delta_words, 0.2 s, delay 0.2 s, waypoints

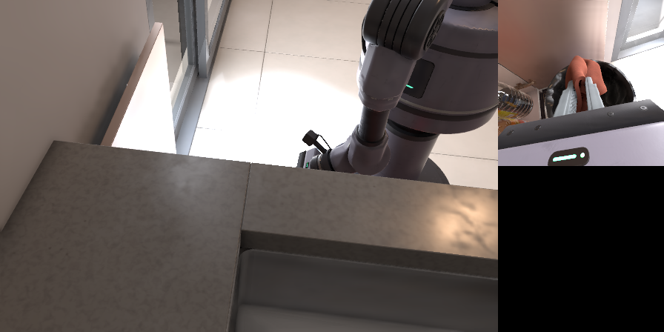R 86 844 701, -71 68 17, 22 -1 98, 18. Camera 1320, 3 74 68, 100 -5 0

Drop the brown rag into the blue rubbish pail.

R right 2 down 44 away 1 ccw 1 close 8
